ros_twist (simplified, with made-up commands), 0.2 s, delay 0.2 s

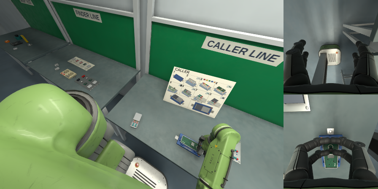R 399 -207 48, 1 -5 -100, -100 0 -1, 0, tips 18 -8 130, 18 5 130, -18 11 131, -18 -11 131. L 61 597 96, 0 0 -100, 99 -11 0, 126, tips 18 74 147, 18 -74 147, -18 -74 147, -18 74 147. Base. Camera 96 41 747, 53 32 -78, 52 -85 0

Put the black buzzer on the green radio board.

right_twist: {linear: {x: -0.002, y: -0.002, z: -0.016}, angular: {x: -0.23, y: 0.02, z: 0.00}}
right_gripper: {position: 0.000}
right_thumb: {thumb_x: 0.000, thumb_y: 0.000, thumb_z: 0.000}
right_index: {index_x: 0.000, index_y: 0.000, index_z: 0.000}
right_middle: {middle_x: 0.000, middle_y: 0.000, middle_z: 0.000}
right_ring: {ring_x: 0.000, ring_y: 0.000, ring_z: 0.000}
left_twist: {linear: {x: 0.000, y: 0.000, z: 0.000}, angular: {x: 0.00, y: 0.00, z: 0.00}}
left_gripper: {position: 0.126}
left_thumb: {thumb_x: 0.000, thumb_y: 0.000, thumb_z: 0.000}
left_index: {index_x: 0.000, index_y: 0.000, index_z: 0.000}
left_middle: {middle_x: 0.000, middle_y: 0.000, middle_z: 0.000}
left_ring: {ring_x: 0.000, ring_y: 0.000, ring_z: 0.000}
cmd_vel: {linear: {x: 0.000, y: 0.000}, angular: {z: 0.00}}
